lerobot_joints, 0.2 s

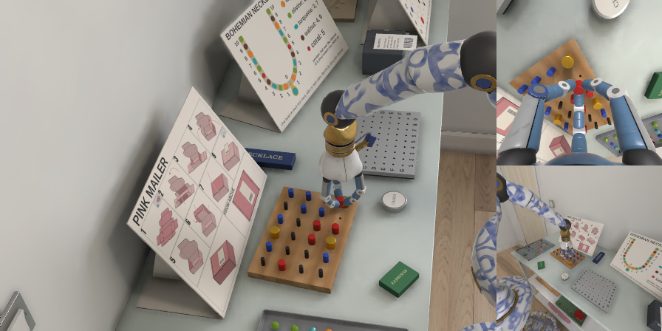R joints -5 30 -34 108 21 48 -135, 469 -165 897, 0 -1 -100, -10 99 -1, 12, tips 0 -15 146, 12 6 146, -12 6 146. Torso joints 497. Camera 641 924 2017, 1 -74 -67, -99 7 -10
{"j1.pos": -5.0, "j2.pos": 29.7, "j3.pos": -33.6, "j4.pos": 107.7, "j5.pos": 20.8, "j6.pos": 48.3, "j7.pos": -134.9, "grip.pos": 8, "thumb_x.pos": 0.0, "thumb_y.pos": -14.6, "thumb_z.pos": 145.6, "index_x.pos": 12.0, "index_y.pos": 6.3, "index_z.pos": 146.2, "middle_x.pos": -12.1, "middle_y.pos": 6.2, "middle_z.pos": 146.3, "t1.pos": 497.1}

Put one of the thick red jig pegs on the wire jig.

{"j1.pos": -5.6, "j2.pos": 29.2, "j3.pos": -37.4, "j4.pos": 106.2, "j5.pos": 21.5, "j6.pos": 51.3, "j7.pos": -132.2, "grip.pos": 0, "thumb_x.pos": 0.0, "thumb_y.pos": -5.3, "thumb_z.pos": 141.4, "index_x.pos": -1.8, "index_y.pos": -1.3, "index_z.pos": 138.5, "middle_x.pos": 1.7, "middle_y.pos": -1.4, "middle_z.pos": 138.5, "t1.pos": 496.9}
